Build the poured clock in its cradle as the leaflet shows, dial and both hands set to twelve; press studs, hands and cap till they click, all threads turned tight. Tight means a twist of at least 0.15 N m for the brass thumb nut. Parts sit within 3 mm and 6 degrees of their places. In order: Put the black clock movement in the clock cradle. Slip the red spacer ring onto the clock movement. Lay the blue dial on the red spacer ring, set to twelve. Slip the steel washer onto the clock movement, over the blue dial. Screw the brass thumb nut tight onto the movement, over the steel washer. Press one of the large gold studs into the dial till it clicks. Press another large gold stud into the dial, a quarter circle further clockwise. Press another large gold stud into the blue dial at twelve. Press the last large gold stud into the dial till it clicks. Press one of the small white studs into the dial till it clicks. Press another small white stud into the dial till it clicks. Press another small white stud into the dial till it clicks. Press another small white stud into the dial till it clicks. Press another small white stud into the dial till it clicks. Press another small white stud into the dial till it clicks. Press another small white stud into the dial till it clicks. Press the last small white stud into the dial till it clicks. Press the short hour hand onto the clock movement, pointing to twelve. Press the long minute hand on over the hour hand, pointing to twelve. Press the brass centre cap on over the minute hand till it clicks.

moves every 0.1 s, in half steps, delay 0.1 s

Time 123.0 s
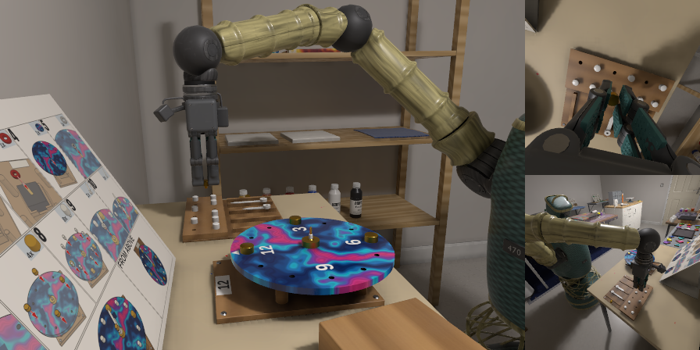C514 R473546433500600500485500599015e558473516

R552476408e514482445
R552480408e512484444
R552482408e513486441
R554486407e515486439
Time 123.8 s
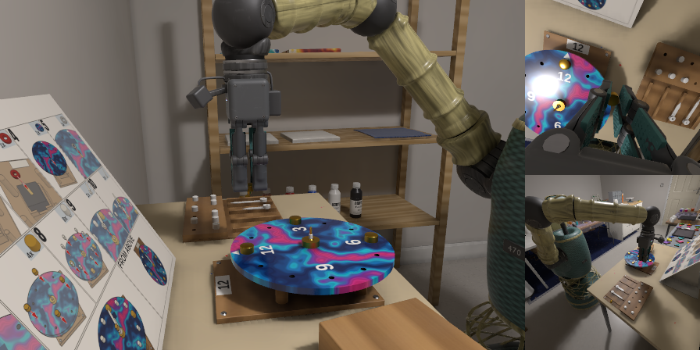C514 R496538393500600500485500599015e564466490

R554500407e513500433
R554506407e513502431
R552512408e515506431
R551518412e513508433
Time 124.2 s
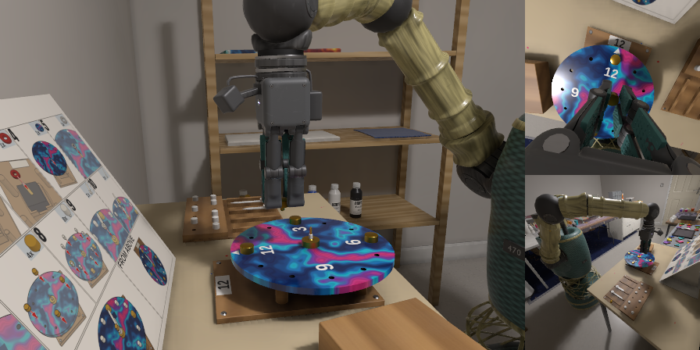C514 R508538373500600500485500599015e568466475

R547528421e510512438
R537536438e505512452
R525540457e500514465
R513534478e496510482
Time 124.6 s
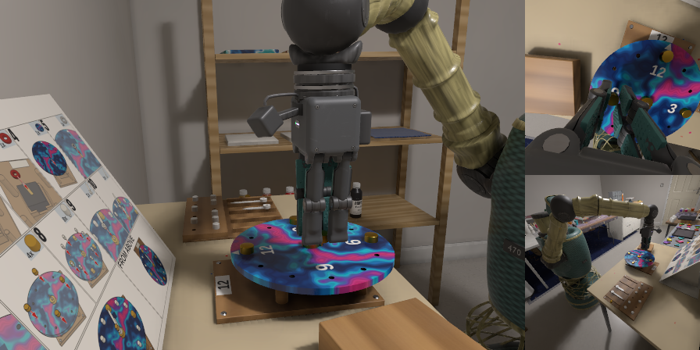C514 R518543356500600500485500599015e570468462

R506522492
R502510500
R500502500
hold
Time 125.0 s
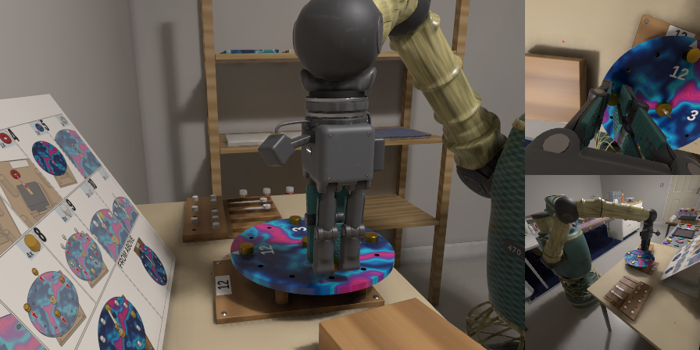C514 R520549353500600500485500599015e569469460

hold
R500502500
R500506500
R500510500
R500510500
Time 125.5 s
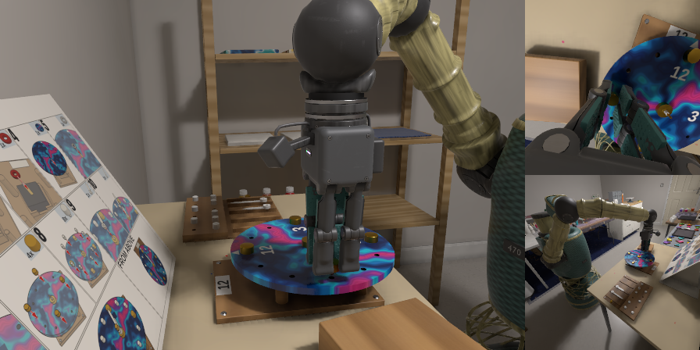C514 R519549353500600500485500599015e569470460

R500508500
R500506500
hold
hold
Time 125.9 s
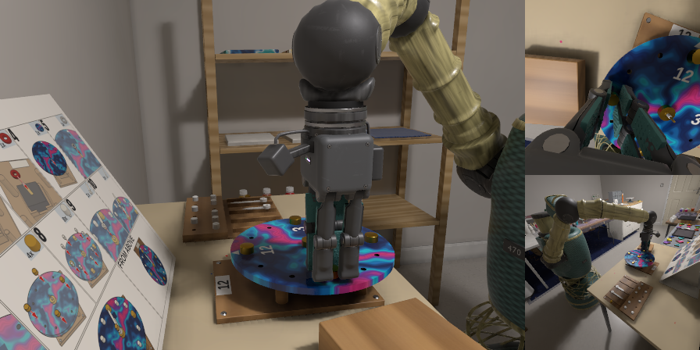C514 R519551353500600500485500599015e569470459

hold
R500502502500500500490
R499506506
R499508504
R499512502
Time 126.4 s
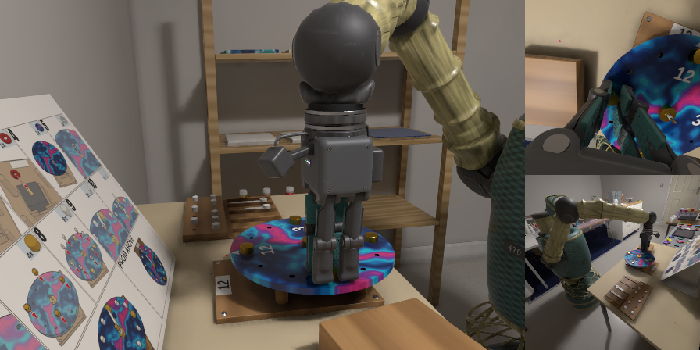C514 R519552353500600500485500599015e569470460

R499518502
R499522502
R499522502
hold
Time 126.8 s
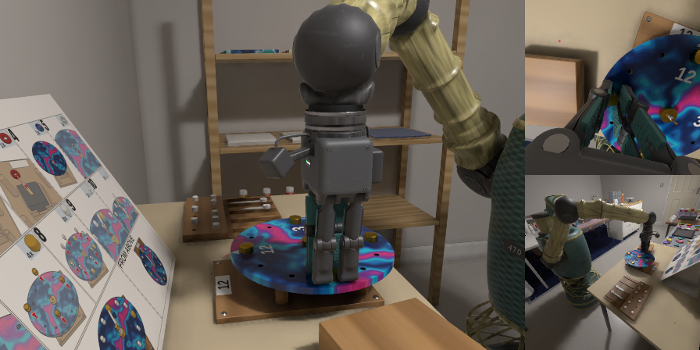C514 R519552353500600499485501599015e569470460

R500512500
R500504500
R500498500
R500494498
hold
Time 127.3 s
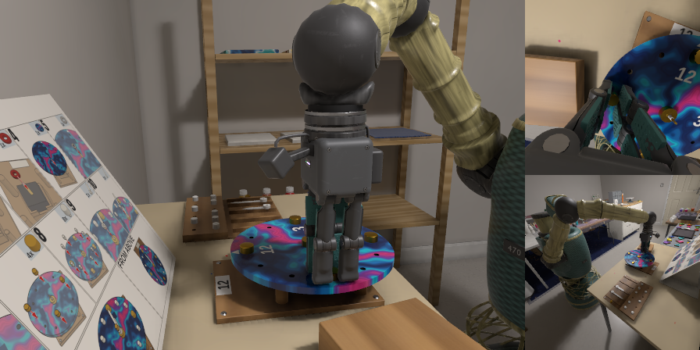C514 R519552353500600499485501599015e569470460

R500494500
hold
hold
R500504500
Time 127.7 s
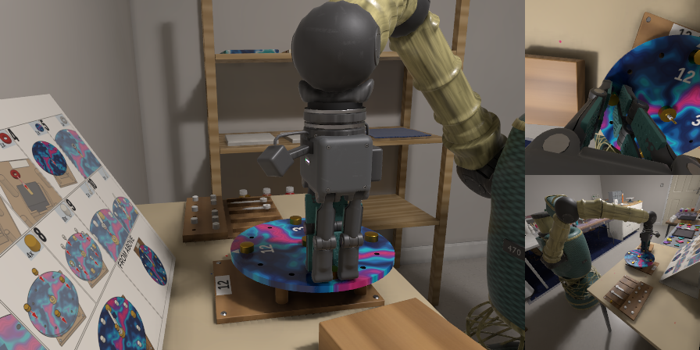C514 R519551353500600499485501599015e569470459

R500508500502500500510
R500506500500500500508
R500504500
hold
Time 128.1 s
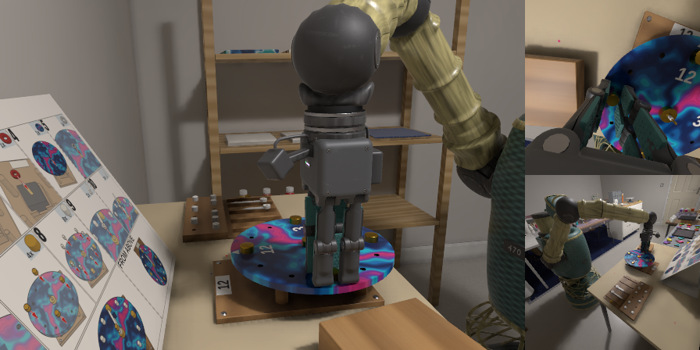C514 R519552353500600500485500599023e569470459

R500498500
R500488500e499500502
R497474505e499498506
R485460524e501490520
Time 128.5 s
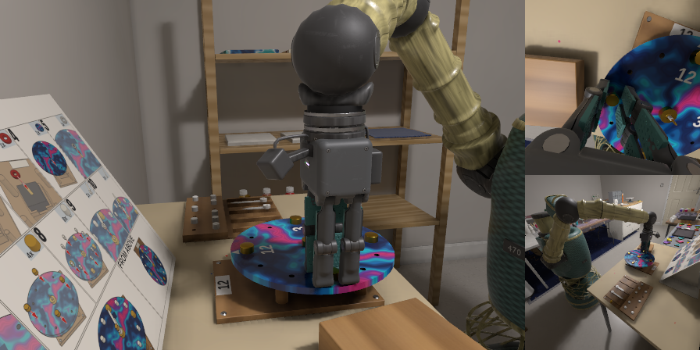C514 R519552353500600500485500599023e569470459

R472454546500500500505e497486538
R456462568e490488554
R447476582e486492563
R444488587502500500500e483496566
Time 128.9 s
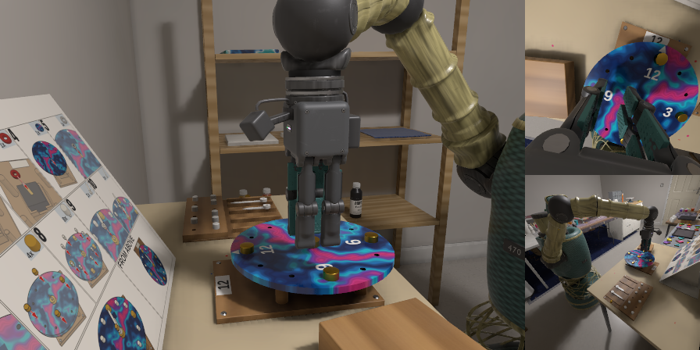C514 R513543362500600499485501599028e568467467

R444496587e480500564
R444502587e482502562
R445506589e484504561
R444510587e483508559
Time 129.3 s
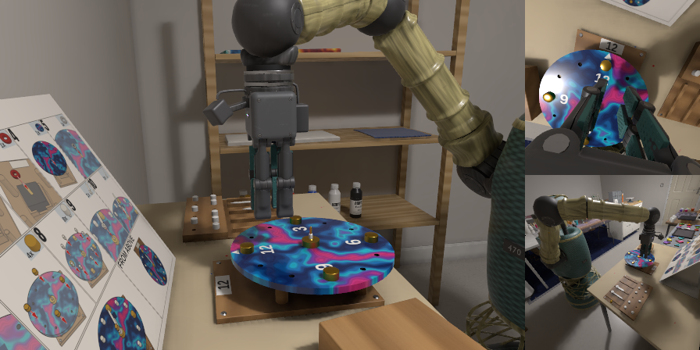C514 R501542381500600500485500599028e564467482

R444514585e481510558
R444520585e480512556
R446524585e482514554
R450532577e483518549
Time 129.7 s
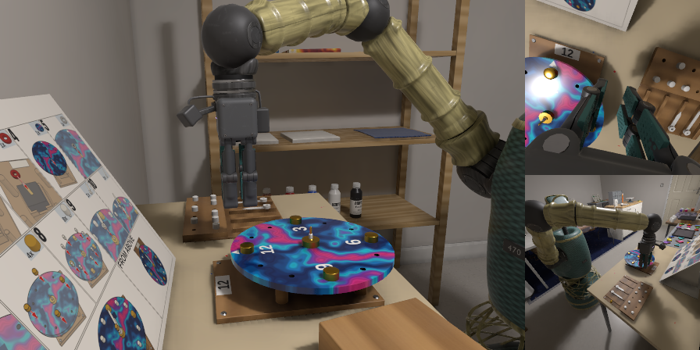C514 R489545400500600500485500599028e560469495

R457538570e481518543
R466542555
R476542537
R490534517
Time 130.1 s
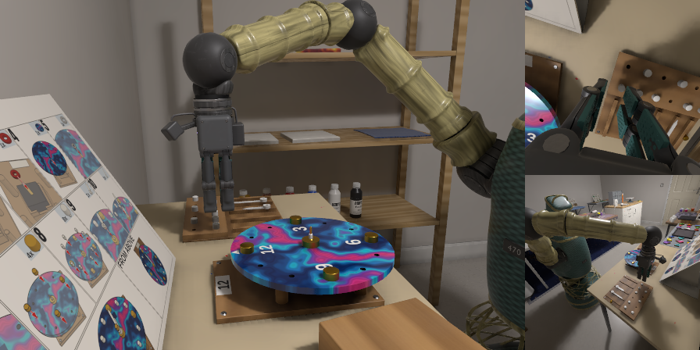C514 R479553415500600500485500599028e556473504

R497522507
hold
R500502500
hold
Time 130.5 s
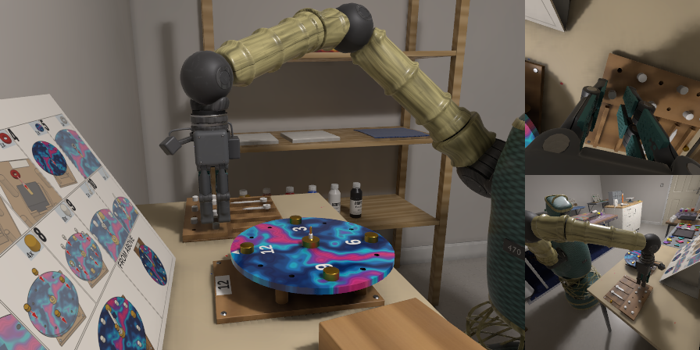C514 R478558418500600500485500599028e555475505

hold
R500506500500500500490
R500514500
R500518500
R502516500
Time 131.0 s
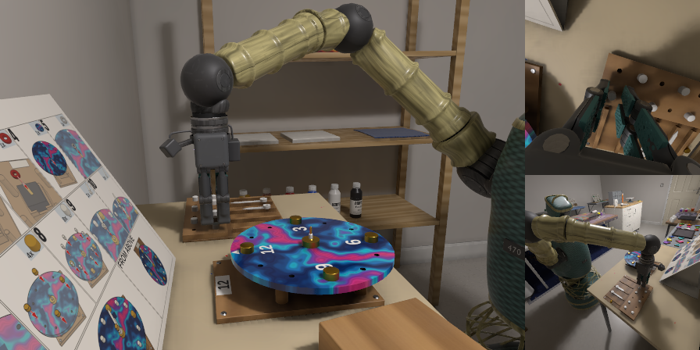C514 R478560418500600500485500599018e554475505

R502512500
hold
hold
R500500500500500500489
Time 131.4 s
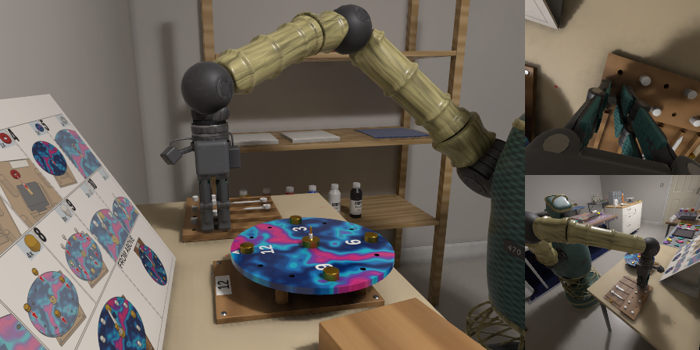C514 R478563418500600500485500599018e554475505

hold
hold
hold
R501498498
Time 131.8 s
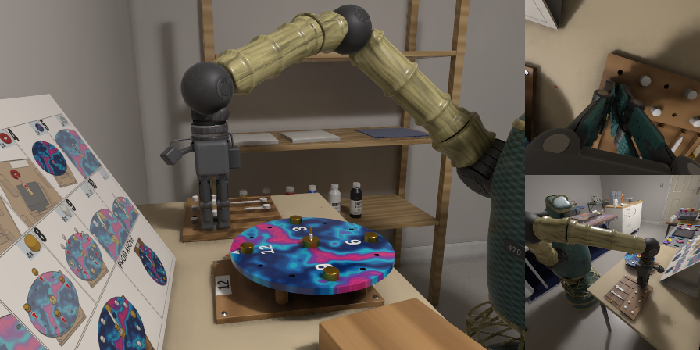C514 R478563418500600500485500599007e554475505

R501488498500500500497
R501474496e503498503
R508454482
R514442462
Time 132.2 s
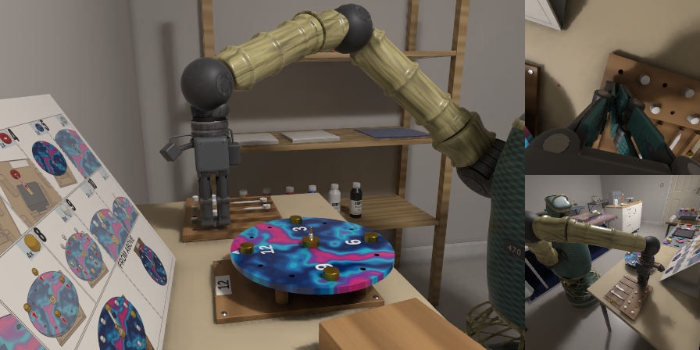C514 R478560417500600500485500599007e554475505

R522440437
R529448421e514488445
R531458415e511492440
R531466413e510496436
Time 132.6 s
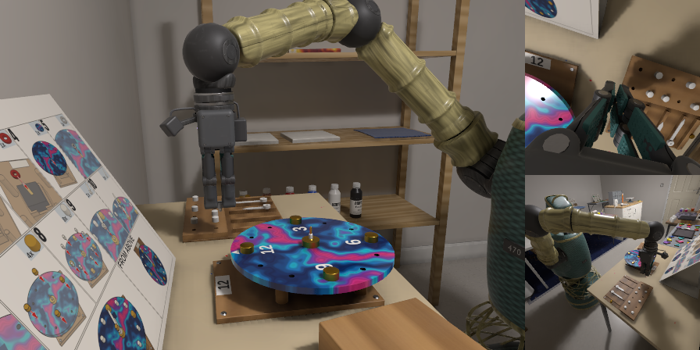C514 R482548405500600500485500599006e557472497

R534474408e511498432
R536480407e510502430
R535486405e510504430
R535492405e510508428
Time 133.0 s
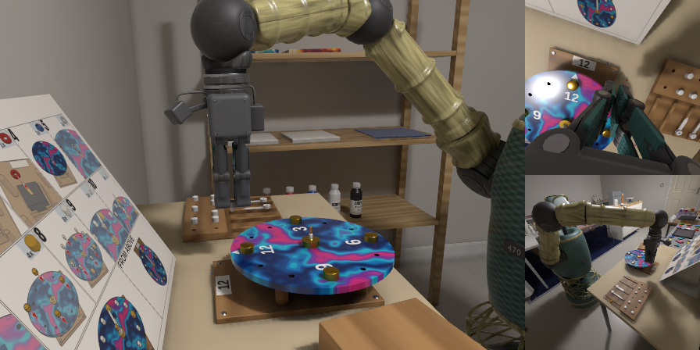C514 R489542386500600501485500599006e560471482

R532506410e508512430
R530516419e506516439
R525528439
R515534459
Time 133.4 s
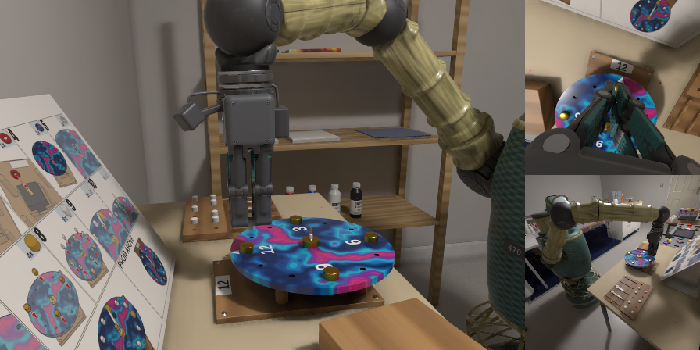C514 R497542366500600501485499599006e561474466

R508530480
R503520493
R502510500
hold
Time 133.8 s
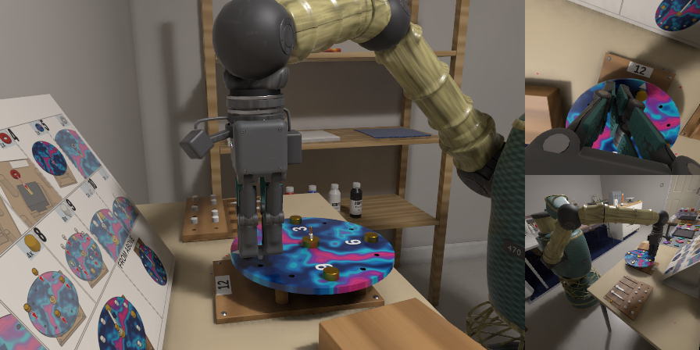C514 R499548361500600501485500599006e561476462

hold
hold
R498502500
R498506500
R500510500
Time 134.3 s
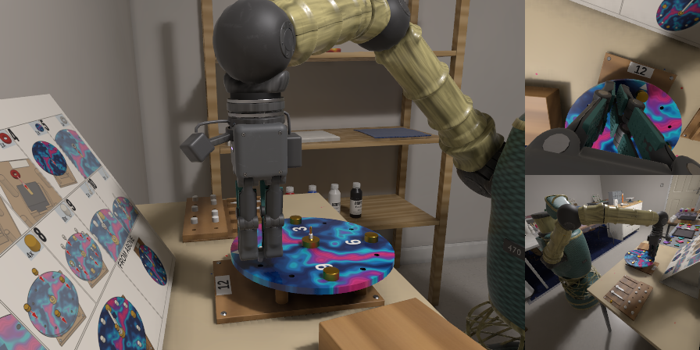C514 R499549361500600500485500599006e561476462

R500510500
R500506500
R500506500
hold
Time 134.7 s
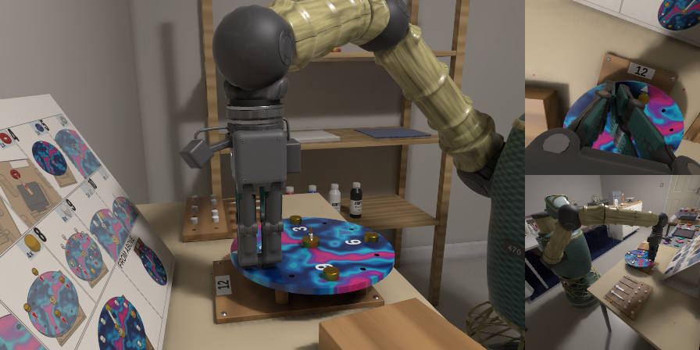C514 R499551361500600500485500599006e561477462

R500504500
hold
hold
R502502501
R505504503
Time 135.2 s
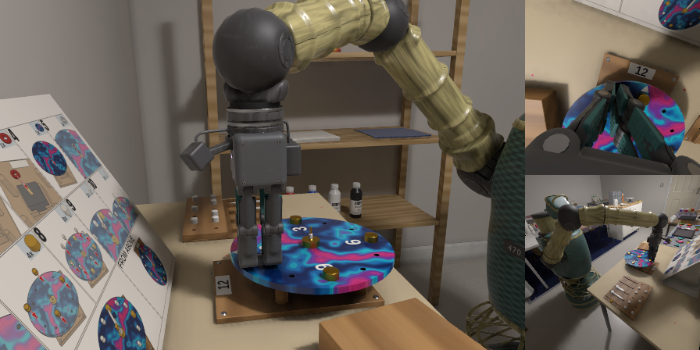C514 R499551361500600500485500599006e561477462

R505508503
R502510501
R502516501500500500500
R502520501
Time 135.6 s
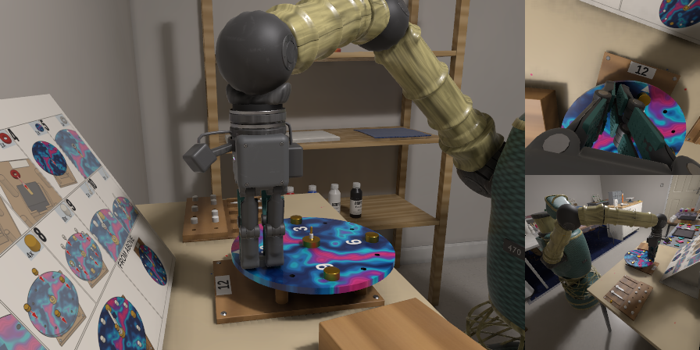C514 R499552361500600500485500599006e561476463

R502522501
R502518501
R500510500
R500502500
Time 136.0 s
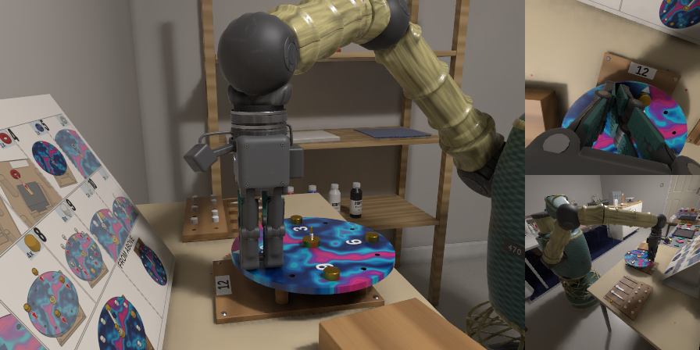C514 R499552361499600499485501599006e561476463

R500496500
R498492500e494504501
hold
hold
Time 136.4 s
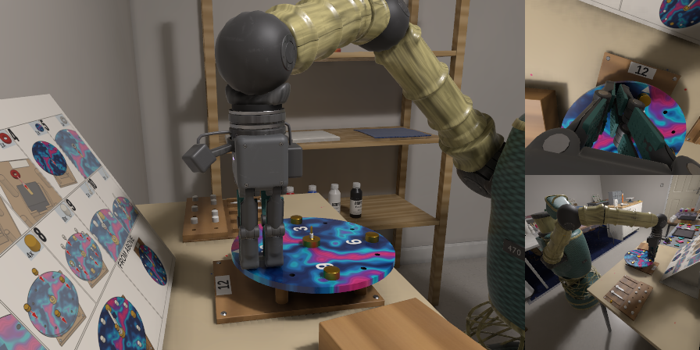C514 R499552361500600500485500599006e561477462

hold
hold
R500502500
R500508498500500500511
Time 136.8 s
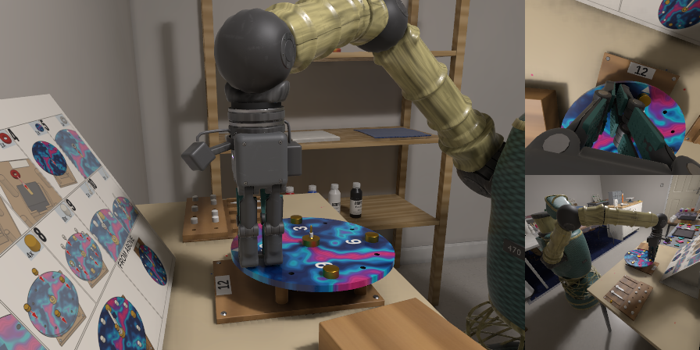C514 R499552361500600500485500599006e560477463

hold
R502502500
hold
R500498500
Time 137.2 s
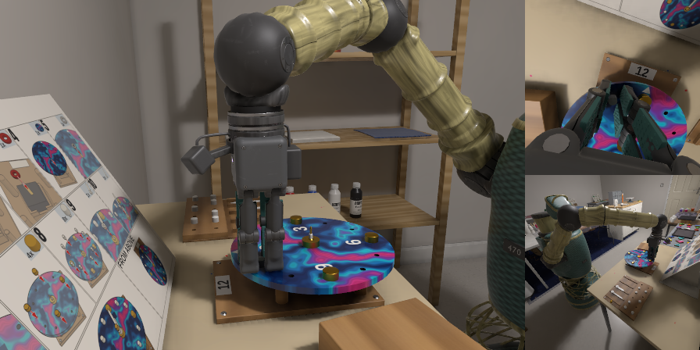C514 R499553361500600500485500599017e560477462

R500488500
R499476504
R490466529
R481466558500500500511
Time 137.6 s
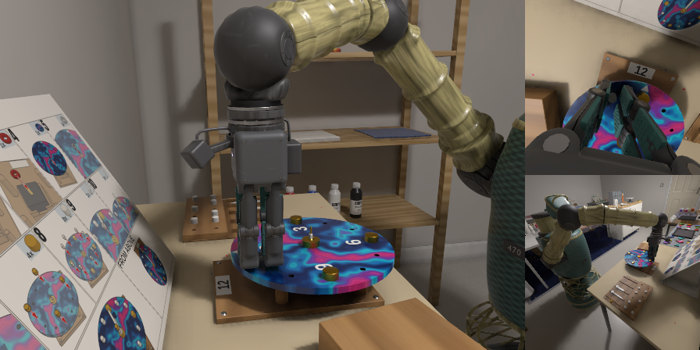C514 R499550361500600500485500599017e561476463

R472474583e494482569
R469484594e490486578
R466498600e492490578
R466502600e493492576
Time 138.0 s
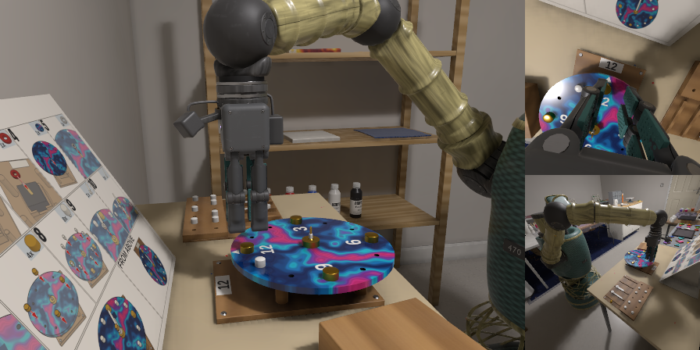C514 R493545377500600500485500599028e560472476

R466506598e493494576
R466510598e493498574
R467516598e492502572
R467520598e494504569
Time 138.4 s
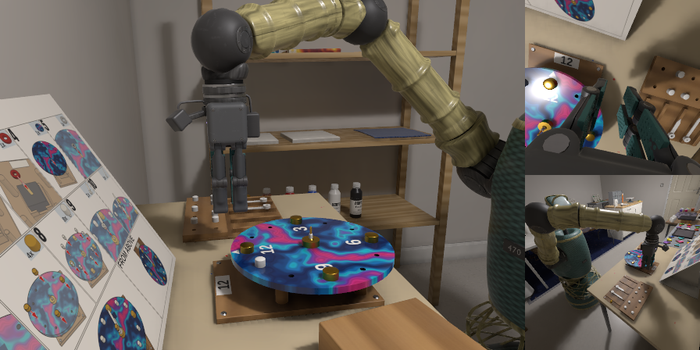C514 R486546399500600499485500599028e558471493

R468526592e493508565
R473532584e493510559
R479534567e492512545
R485532549
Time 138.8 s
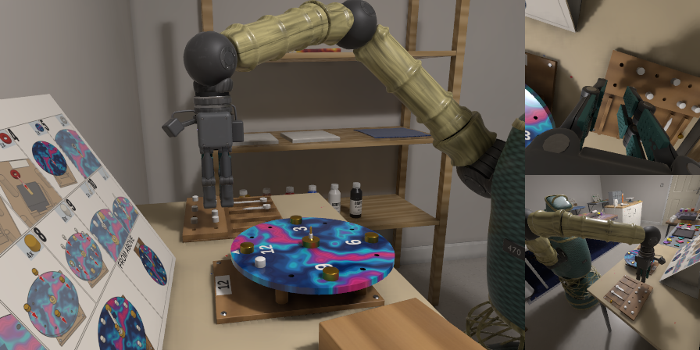C514 R479552419500600499485500599028e557473508

R490528527
R496520511
R500510502
hold
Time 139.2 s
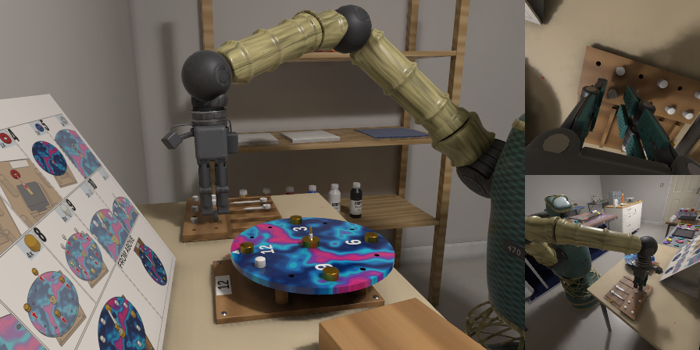C514 R476558426500600500485500599028e556474512

hold
hold
R500508498500500500489
R500516498
R500518500
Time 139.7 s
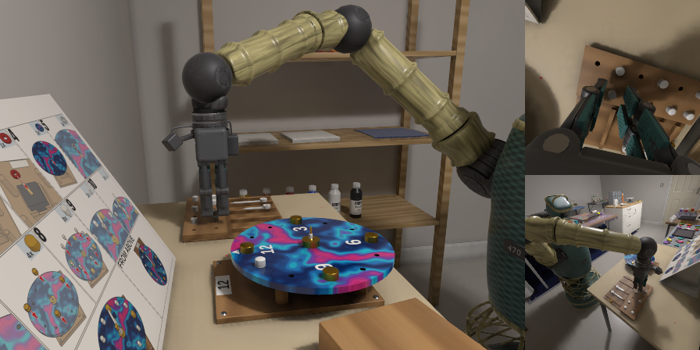C514 R476559426500600500485500599028e556475512

R500514500
R502510500
R502506500
R500502500
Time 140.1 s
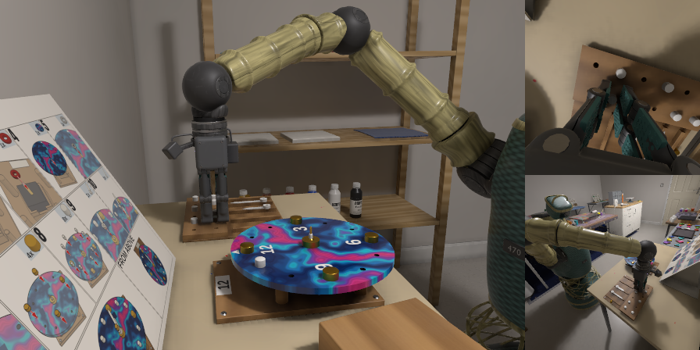C514 R476562426500600500485500599017e555475512

hold
R500500500500500500489
hold
hold
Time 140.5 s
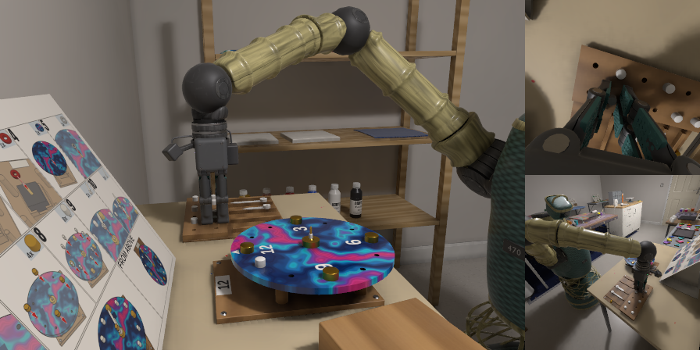C514 R476563426500600500485500599013e555476512

hold
R501492498
R501478498
R507460484
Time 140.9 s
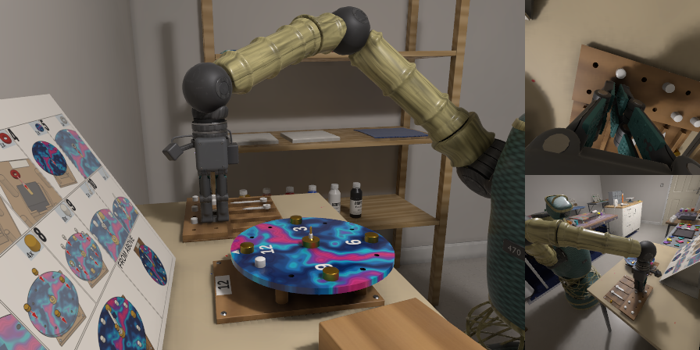C514 R476562426500600500485500599007e555475512

R518446461e509486477
R528442436e511484460
R535448420e512484446
R538460409e514486435
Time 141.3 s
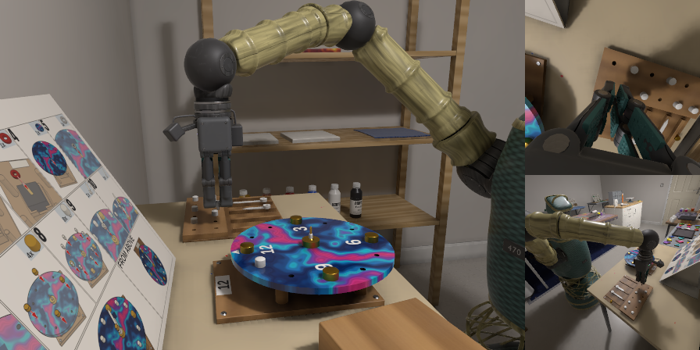C514 R480552418500600500485500599007e557472507

R541468404e513488431
R543478404e511492432
R544486406e509496432
R538500415e506500439
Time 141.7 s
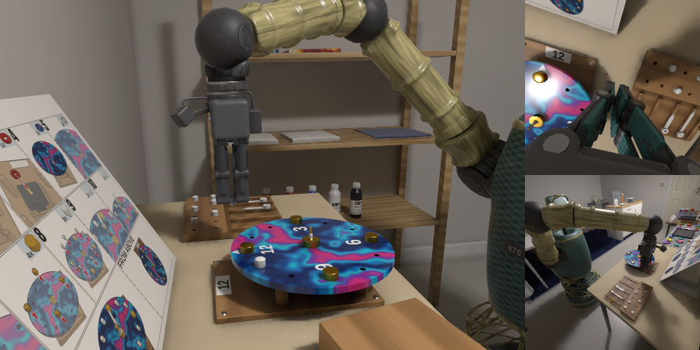C514 R489544398500600500485500599007e560469493

R529514432e501504451
R519522457
R510524479
R504518493
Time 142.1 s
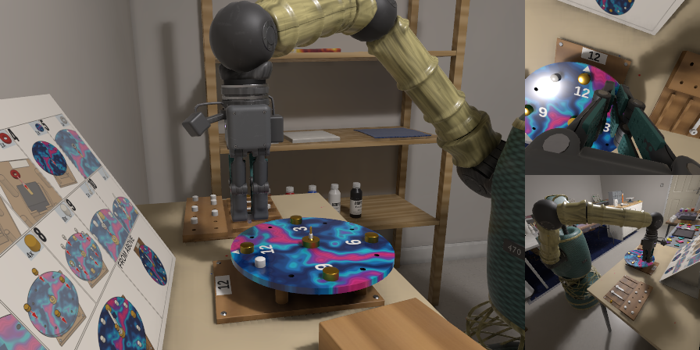C514 R495546383500600500485500599007e561470482

hold
hold
hold
R500502502
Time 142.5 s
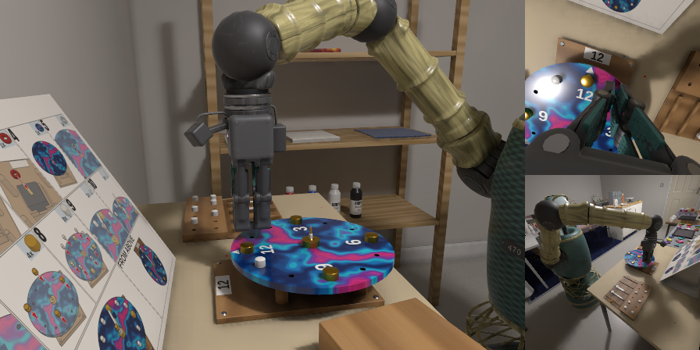C514 R496549382500600500485500599007e561470481

R499506502
R499508502
R500510500
R502508500
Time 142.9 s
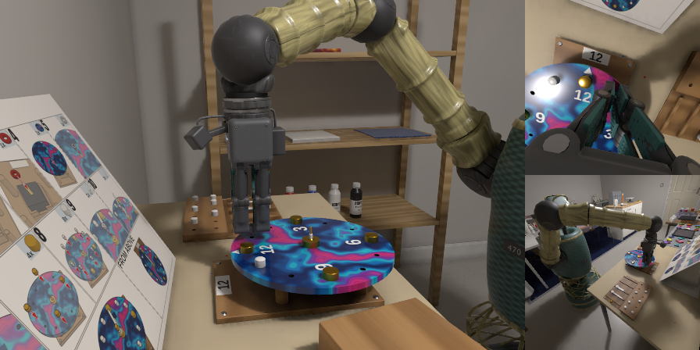C514 R495550383500600500485500599007e560471481

hold
R500502500
hold
hold
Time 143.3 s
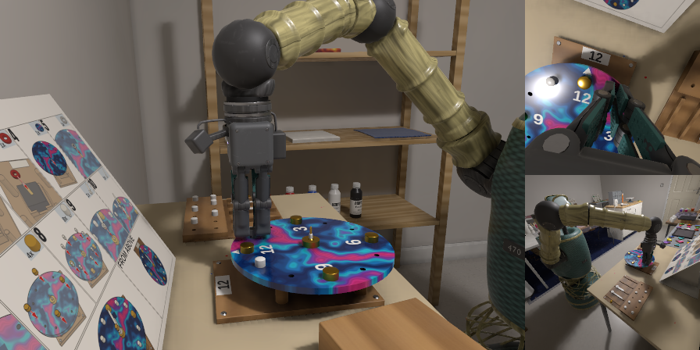C514 R495551383500600500485500599007e560471481

hold
R504502499
R505504497
R503508497
R504510499
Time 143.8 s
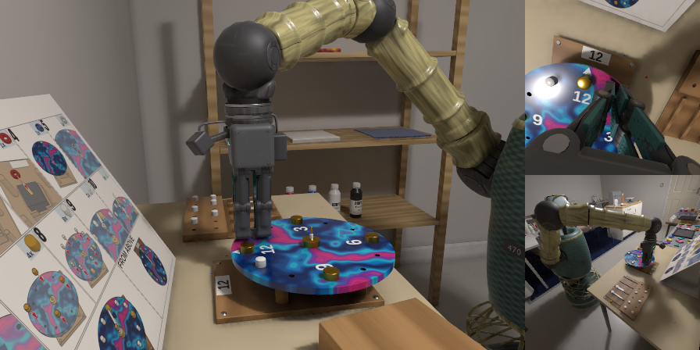C514 R496552383500600500485500599007e560471481

R504512499
R502518500
R502520500
R502518500
